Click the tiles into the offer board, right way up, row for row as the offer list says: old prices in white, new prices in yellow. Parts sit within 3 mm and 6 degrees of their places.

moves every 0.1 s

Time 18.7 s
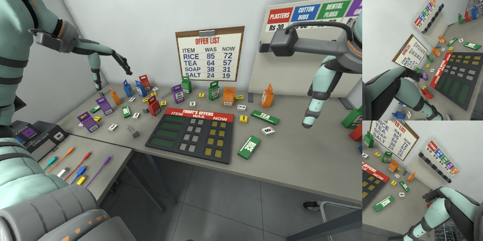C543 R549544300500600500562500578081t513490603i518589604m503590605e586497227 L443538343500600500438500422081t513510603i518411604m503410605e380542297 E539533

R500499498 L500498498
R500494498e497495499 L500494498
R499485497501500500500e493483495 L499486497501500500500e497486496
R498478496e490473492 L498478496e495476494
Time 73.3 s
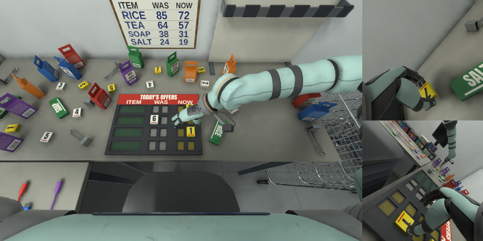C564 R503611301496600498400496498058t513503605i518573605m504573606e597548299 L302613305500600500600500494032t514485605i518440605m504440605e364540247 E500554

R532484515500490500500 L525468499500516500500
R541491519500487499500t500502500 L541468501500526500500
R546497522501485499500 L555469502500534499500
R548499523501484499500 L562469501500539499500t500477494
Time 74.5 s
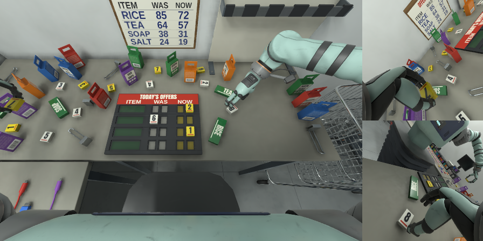C564 R550610326499600500415499447056t513505605i518573605m504574606e611547287 L376585308499600500482500402032t513485605i518440605m504440605e373511218 E500554

R502500500500499499500 L564499502500542499500
L564499502500542499500
L565498502500542499500
L564498502500542499500
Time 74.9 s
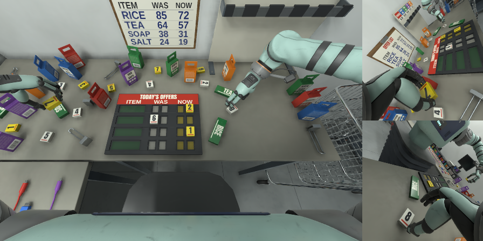C564 R550610326500600500416500446056t513505605i518573605m504574606e611547287 L404585309499600500427499432032t513485605i518440605m504440605e368517225 E500554

L564499502500542499500
L564499502500542499500
L564499502500542499500
L564501501500541499500
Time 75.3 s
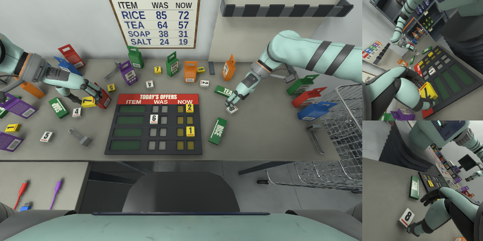C564 R550610326500600500416500446056t513505605i518573605m504574606e611547287 L432585310499600500401500489032t513485605i518440605m504440605e367525248 E500554

L564503501500541499500e520520573
L563511501500541499500e531520575
L563519501500540500500
L563523501500540500500
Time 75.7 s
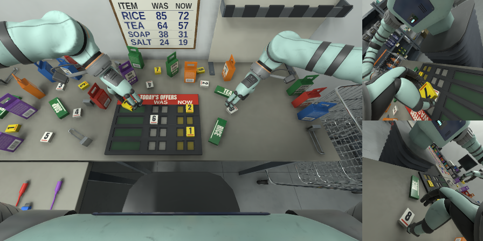C564 R550610326500600500416500446056t513505605i518573605m504574606e611547287 L459592311499600500413500550032t513485605i518440605m504440605e379535281 E500554

L563524501501541499500
L563525500501541499500
L563526500501540500500e581523543
L561525500501539500500e586519531
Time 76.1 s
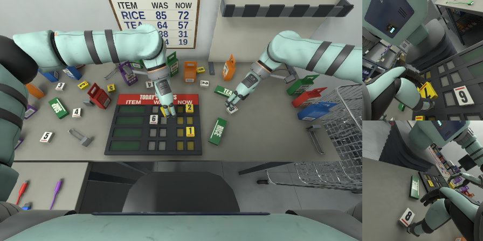C564 R550610326500600500416500446056t513505605i518573605m504574606e611546286 L487604312499600500460500592032t513485605i518440605m504440605e411547304 E500554

L557525500501536499500e585519518
L545524499501529499500
L529522499501520500500
L514515500501510499500
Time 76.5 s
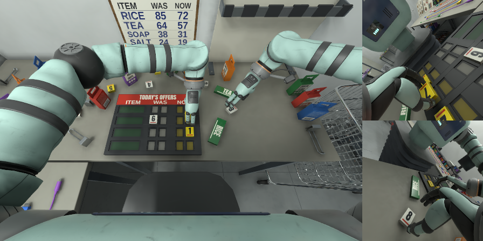C564 R550610326500600500416500446056t513505605i518573605m504574606e610547286 L504615312499600499499501600032t513485605i518440605m504440605e441554309 E500554

L503508500501503499500
hold
hold
hold
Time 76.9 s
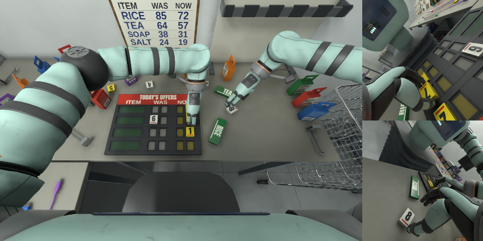C564 R550610326500600500416500446056t513505605i518573605m504574606e611547286 L505616312500600500500500600032t513485605i518440605m504440605e443556309 E500554

hold
hold
R498498499 L498499499t502477494
R497498499 L497499498
hold
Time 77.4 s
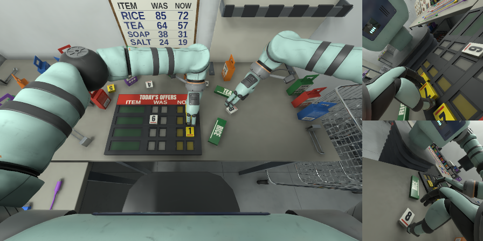C564 R549610326500600500416500446056t513505605i518573605m504574606e611547286 L505616312500600500500500600032t514485605i518440605m504440605e443556309 E500554

hold
hold
R499508499t500504500i500494501m500495500 L499501499
R499518500 L499503498
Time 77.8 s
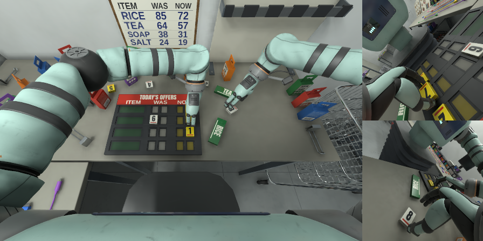C564 R549612326500600500416500446054t513506605i518572605m504573606e610548287 L505617312500600500499500600032t514485605i518440605m504440605e443556309 E500554

R499521500i500495500m500495500 L499504498
R499521499t500504500i500496500m500495500 L499505499
R499516498t500504500i500495500m500495500 L499504499
R499509499t500504500i500495500m500494500 L499503499
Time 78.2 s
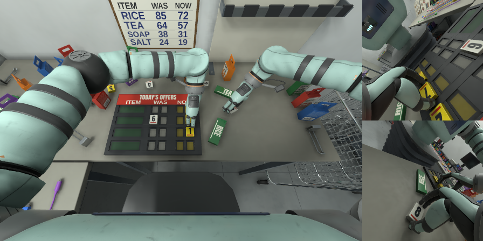C564 R549622326500600500416500446041t513511605i518565606m504565606e609553287 L505619312500600500500500600032t514485605i518440605m504440605e443558308 E500554

R499503499t500504500i500494500m500494500
R499500499t500504500i500494500m500494500 L499500499
Rt500504500i500494500m500494500
Rt500504499i500497499m500498499
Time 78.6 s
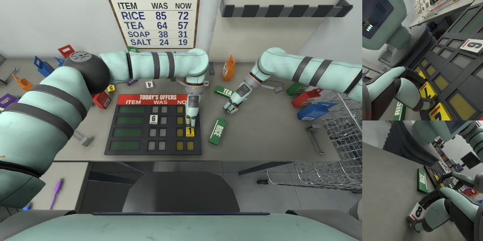C564 R549623326500600500416500446035t513512605i518560606m504560606e609554288 L505620312500600500499500600032t514485605i518440605m504440605e443558308 E500554

Rt500513498i499492498m500497498 L499500498500500500500
Rt501522495i499488496m500495497
Rt502523495i499487496m500493498 L499500499t501482496i499511497m500506498
Rt502523495i500485496m500492498 Lt500494499i500504499m500502499
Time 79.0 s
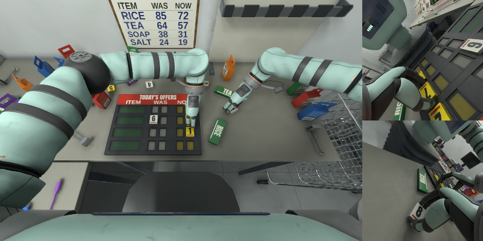C564 R549623326500600500416500446033t513514604i517559605m504560605e609554288 L505620312500600499499501600033t514486605i518440605m504440605e443558308 E500554

L499499498t500501500i500499500m500499500
Lt500501500i500499500m500498500
R499498499t502523494 L499498499t500501500i500498500m500497500
L499497499t500501500i500497500m500496501
